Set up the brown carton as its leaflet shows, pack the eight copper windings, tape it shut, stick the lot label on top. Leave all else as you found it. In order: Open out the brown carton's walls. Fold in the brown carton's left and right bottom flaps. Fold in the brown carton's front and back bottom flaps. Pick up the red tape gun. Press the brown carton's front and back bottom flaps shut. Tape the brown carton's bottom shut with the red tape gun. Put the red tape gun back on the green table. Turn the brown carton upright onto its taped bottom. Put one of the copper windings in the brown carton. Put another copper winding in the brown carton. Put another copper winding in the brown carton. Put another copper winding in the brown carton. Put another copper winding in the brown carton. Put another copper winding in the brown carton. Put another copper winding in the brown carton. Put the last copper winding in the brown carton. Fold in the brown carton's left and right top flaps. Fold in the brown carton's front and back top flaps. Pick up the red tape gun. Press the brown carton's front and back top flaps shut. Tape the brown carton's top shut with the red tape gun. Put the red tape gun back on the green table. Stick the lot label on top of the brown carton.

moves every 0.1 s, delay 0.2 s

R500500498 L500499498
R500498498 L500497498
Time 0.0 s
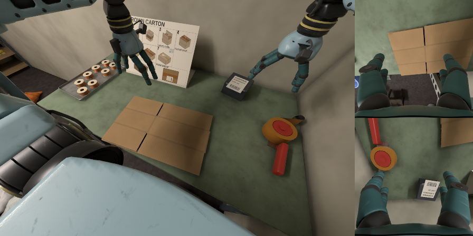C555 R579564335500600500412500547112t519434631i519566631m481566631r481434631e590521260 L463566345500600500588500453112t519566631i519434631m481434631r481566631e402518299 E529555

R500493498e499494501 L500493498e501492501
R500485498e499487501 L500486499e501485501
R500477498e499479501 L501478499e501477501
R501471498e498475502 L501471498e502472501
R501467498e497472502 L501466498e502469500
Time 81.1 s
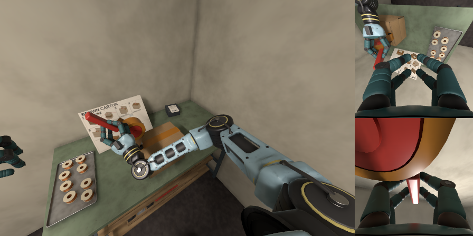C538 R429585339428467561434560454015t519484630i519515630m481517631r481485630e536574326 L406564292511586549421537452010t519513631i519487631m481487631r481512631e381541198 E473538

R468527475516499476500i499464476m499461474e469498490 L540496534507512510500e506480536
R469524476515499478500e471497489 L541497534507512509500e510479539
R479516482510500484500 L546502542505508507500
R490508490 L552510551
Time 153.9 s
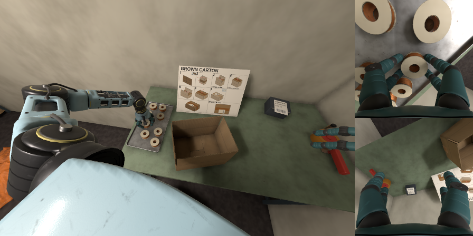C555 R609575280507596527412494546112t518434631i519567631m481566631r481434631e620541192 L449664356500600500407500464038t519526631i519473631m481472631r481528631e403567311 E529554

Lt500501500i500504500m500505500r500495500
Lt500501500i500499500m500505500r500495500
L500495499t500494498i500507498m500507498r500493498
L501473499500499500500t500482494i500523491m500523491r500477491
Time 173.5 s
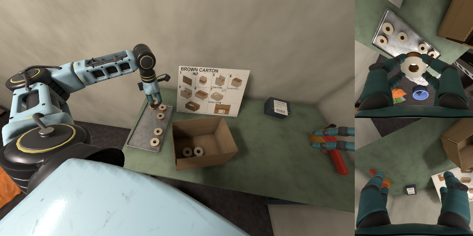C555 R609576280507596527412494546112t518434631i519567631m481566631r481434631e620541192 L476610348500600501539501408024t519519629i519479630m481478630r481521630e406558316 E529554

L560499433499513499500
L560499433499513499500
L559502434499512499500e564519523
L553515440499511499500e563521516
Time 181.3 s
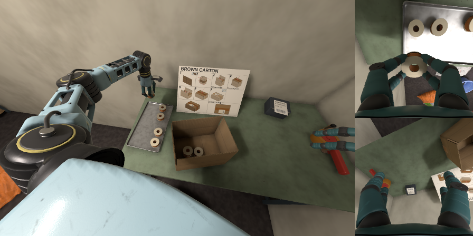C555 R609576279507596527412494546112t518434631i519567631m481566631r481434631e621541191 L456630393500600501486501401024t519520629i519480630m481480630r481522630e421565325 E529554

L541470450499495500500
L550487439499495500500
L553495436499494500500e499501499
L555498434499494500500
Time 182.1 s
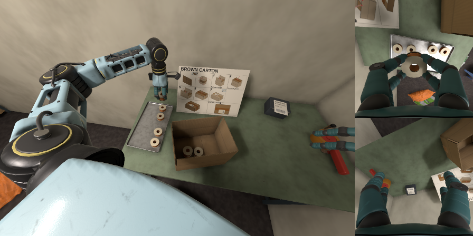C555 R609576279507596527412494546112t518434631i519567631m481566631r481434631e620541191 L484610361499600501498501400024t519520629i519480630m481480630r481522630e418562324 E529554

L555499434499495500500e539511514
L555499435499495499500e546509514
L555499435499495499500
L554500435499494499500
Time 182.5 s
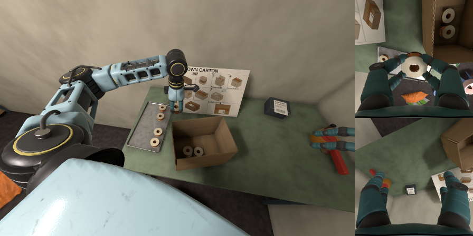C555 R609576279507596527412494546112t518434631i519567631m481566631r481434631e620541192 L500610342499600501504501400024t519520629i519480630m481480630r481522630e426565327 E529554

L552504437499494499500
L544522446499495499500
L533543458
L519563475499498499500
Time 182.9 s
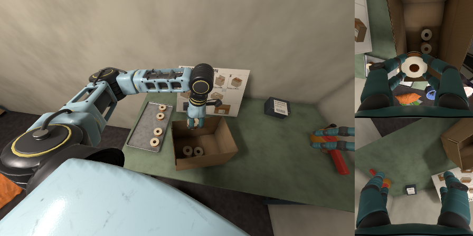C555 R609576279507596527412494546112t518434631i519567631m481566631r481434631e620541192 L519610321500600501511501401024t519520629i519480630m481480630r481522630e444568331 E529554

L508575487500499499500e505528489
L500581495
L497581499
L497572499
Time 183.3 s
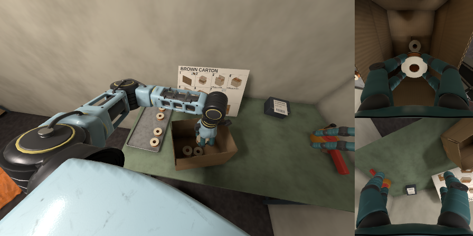C555 R609576279507596527412494546112t518434631i519567631m481566631r481434631e620541192 L528628311499600500514500401024t519520629i519480630m481480630r481522630e454577328 E529554

L498559499
L498537499
L498518500
hold
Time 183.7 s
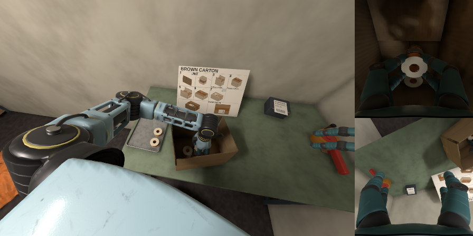C555 R609576279507596527412494546112t518434631i519567631m481566631r481434631e620541192 L528655310499600500514500401024t519520629i519480630m481480630r481522630e454587323 E529554

hold
hold
hold
Lt499488496i500521492m500522491r500477491
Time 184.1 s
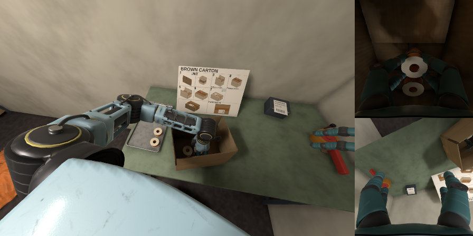C555 R609576280507596527412494546112t518434631i519567631m481566631r481434631e620541192 L528657311500600500514500401024t519521629i519480630m481480630r481522630e454588323 E529554

L498501500t500499500i500499500m500499500r500499500
L498500500t500502500i500498500m500498500r500502500
Lt500504500i500496500m500496500r500504500
L498499500t500511500i500489500m500489500r500510500
L498494500t499518501i500481500m500481500r500517500
L498471500i500484500m500484500r500514500e499488507
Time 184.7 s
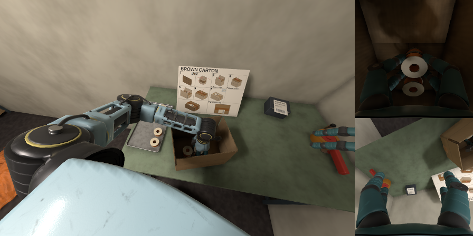C555 R609576280507596527412494546112t518434631i519567631m481566631r481434631e620541192 L528657310500600500514500401035t519526630i519475630m481475631r481527631e454588323 E529554

L499445499t499508501i500491501m500491500r500508500e499478512
L499424500t500501500r500502500e500472515
L499417500e502470515
L495416501500503501500t500499500e502469514
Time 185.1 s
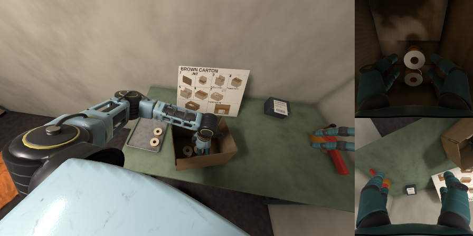C555 R609576279507596527412494546112t518434631i519567631m481566631r481434631e620541192 L528643310501600500514500401063t519540631i519461631m481461631r481539631e453582326 E529554

L489420502499508501500e499469512
L475437505499518501500e484472510
L462457508499529501500
L452477511500536501500
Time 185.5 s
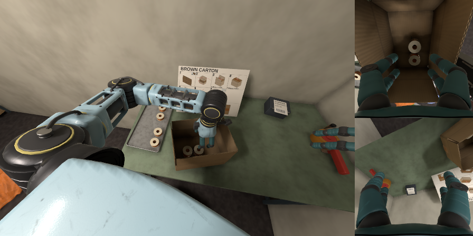C555 R609576279507596527412494546112t518434631i519567631m481566631r481434631e620541192 L525617311501600500506500400062t519539631i519461631m481461631r481539631e451572330 E529554

L448490512500540501500
L447497512500540501500
L447499512500541501500
L447500511500541501500
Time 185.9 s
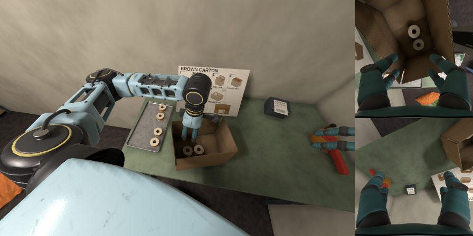C555 R609576279507596527412494546112t518434631i519567631m481566631r481434631e620541192 L510611315501600500464501407062t519539631i519461631m481461631r481539631e435567330 E529554

L447500511500541501500
L447500511500541501500
L447500511500540501500
L448500512500540501500
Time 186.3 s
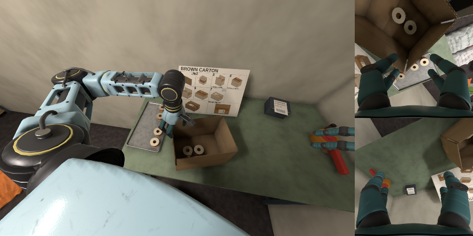C555 R609576279507596527412494546112t518434631i519567631m481566631r481434631e620541192 L492611318501600500425501434062t519539631i519461631m481461631r481539631e416562323 E529554

L448502511500540501500
L451512511500540501500
L455525509500539501500
L468547506500532501500
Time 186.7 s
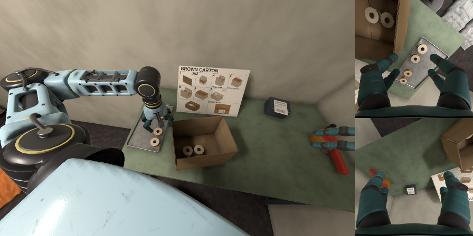C555 R609576280507596527412494546112t518434631i519567631m481566631r481434631e620541192 L475612322501600500403501475062t519539631i519461631m481461631r481539631e399555310 E529554

L481565503500525501500
L493578501500518501500
L498581500501513500500
L499577499501509500500
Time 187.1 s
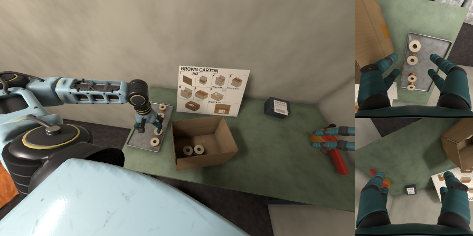C555 R609575280507596527412494546112t518434631i519567631m481566631r481434631e621541192 L467631325500600499400500507062t519539631i519461631m481461631r481539631e396555306 E529554

L499568497e516525512
L499546497
L500523497
hold
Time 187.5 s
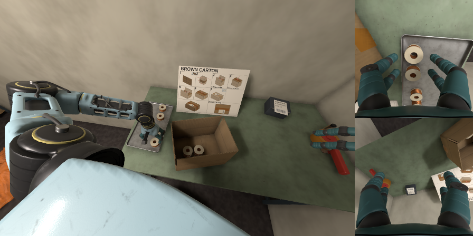C555 R609576280507596527412494546112t518434631i519567631m481566631r481434631e620541192 L467653324500600499401500515062t519539631i519461631m481461631r481539631e400563309 E529554

hold
hold
hold
L500507500t500495500i500505499m500505500r500495500
L500515500
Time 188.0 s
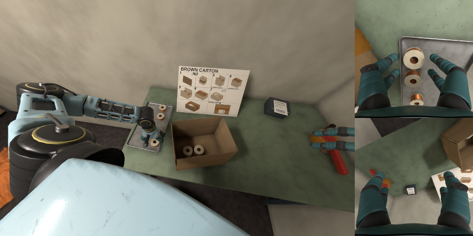C555 R609576280507596527412494546112t518434631i519567631m481566631r481434631e620541192 L467657324500600500401500515062t519539631i519461631m481461631r481539631e401565310 E529554

L500521499t500495500i500505500m500505500r500495500
L500521499t500495500i500505500m500505500r500495500
L499515499t500495500i500505500m500505500r500495500
Lt500495500i500505500m500505500r500495500
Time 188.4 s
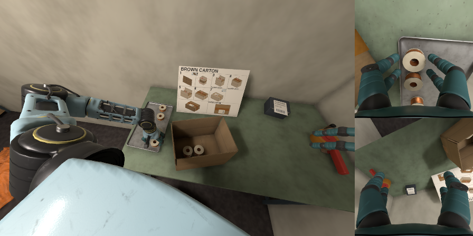C555 R609576280507596527412494546112t518434631i519567631m481566631r481434631e620541192 L467662324500600500401500515053t519534631i519465631m481465631r481535631e403568311 E529554

Lt500495500i500505500m500504501r500495500
Lt500495500i500505500m500504501r500495500
Lt500501500r500495500
Lt500502500i500499500m500504501r500495500
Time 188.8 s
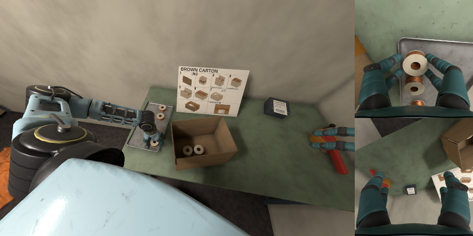C554 R609576280507596527412494546112t518434631i519567631m481566631r481434631e620541193 L467663325502600501401501515043t519529631i519469631m481468630r481529631e403568312 E529554

Li500499500r500495500
Lr500495500
Lm500499501r500495500
L497501500t500496499i500506499m500505500r500495498
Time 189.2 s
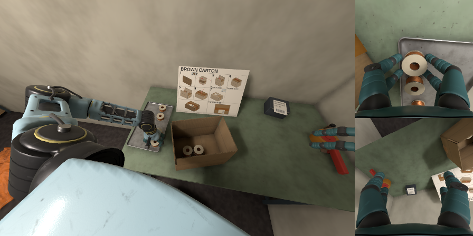C554 R609576280507596527412494546112t518434631i519567631m481566631r481434631e620541193 L467663325502600501401502515044t519530631i519469631m481468630r481525631e402568312 E529554

L497478500t500486497i500521495m500520496r500482493
L498451500t500477492i500536486m500536488r500469484
L499427500t500474489i500543479m500540481r500462478
L499418498500499501500m500533484r500464478
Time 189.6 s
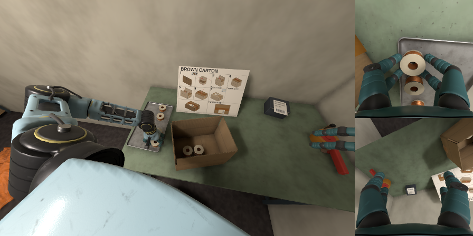C555 R609576280507596527412494546112t518434631i519567631m481566631r481434631e620541192 L467662324501600500401501515039t519526630i519471631m481472630r481520630e402567311 E529554

L500417497i500538481
L502417498500498501500t499479491
L510421499501497500500
L521428499502495500500
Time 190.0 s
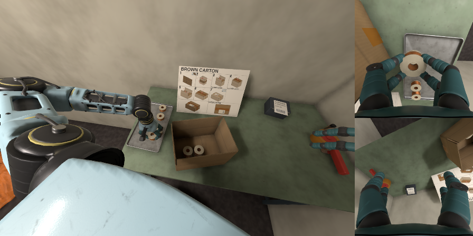C555 R609576279507596527412494546112t518434631i519567631m481566631r481434631e621541192 L467637324500600501401500514029t519521629i519476630m481479629r481517629e397557307 E529554

L542449498503492500500
L562470497503489501500e555525553
L576487496504487500500e575530558
L582495496505487500500e585526552
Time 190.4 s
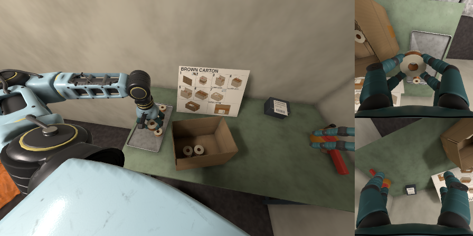C555 R609576280507596527412494546112t518434631i519567631m481566631r481434631e621541192 L476612324500600503400500507029t519521629i519476630m481479629r481517629e403557314 E529554

L581503495505487500500e587524539
L575514495505488499500e581521526
L555536495504491499500e558523512
L533557496e532525501
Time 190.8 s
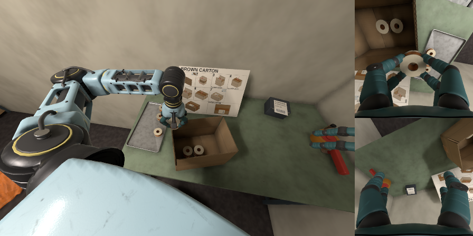C555 R609576279507596527412494547112t518434631i519567631m481566631r481434631e620541191 L502611324498600507400498492029t519521629i519476630m481479629r481517629e431566329 E529554

L513573498
L502579499
L498582499
L497580499
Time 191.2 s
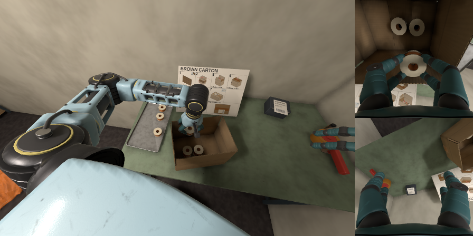C555 R609576279507596527412494546112t518434631i519567631m481566631r481434631e620541192 L514630323497599510401499485029t519521629i519476630m481479629r481517629e440575329 E529554

L497571499
L497558498
L497537499
hold
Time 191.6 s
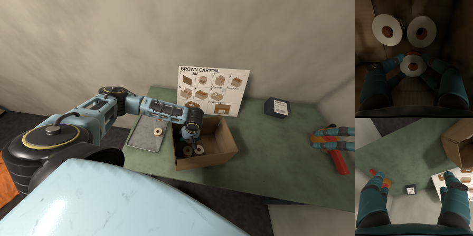C555 R609576279507596527412494546112t518434631i519567631m481566631r481434631e620541192 L514653323497599510401499485029t519521629i519476630m481479629r481517629e441582325 E529554

hold
hold
hold
hold
